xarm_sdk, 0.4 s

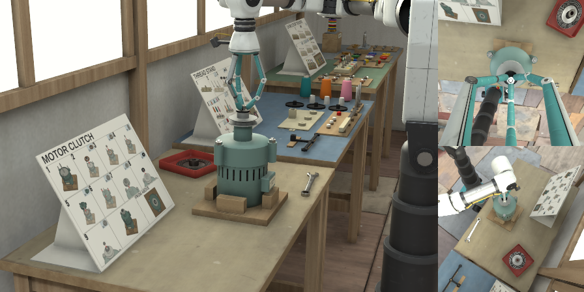R 480 -196 301, 0 1 -100, -46 -89 0, 13, tips 0 -13 199, 11 6 199, -11 6 199. Base. Camera 59 1417 696, 28 -91 -29, -96 -29 1
arm.set_servo_cartesian([479.6, -196.3, 300.8, -179.8, 0.3, -27.3])
arm.set_gripper_position(62)
arm.move_thumb(0.0, -13.4, 198.7)
arm.move_index(10.7, 5.9, 199.0)
arm.move_middle(-11.1, 6.4, 199.1)
base.move(0.0, 0.0, 0.0)

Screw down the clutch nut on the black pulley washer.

arm.set_servo_cartesian([480.3, -196.2, 300.9, -180.0, 0.2, -81.9])
arm.set_gripper_position(0)
arm.move_thumb(0.0, -3.5, 195.4)
arm.move_index(-2.3, -2.6, 193.5)
arm.move_middle(3.6, -2.6, 193.4)
base.move(0.0, -0.1, 0.0)
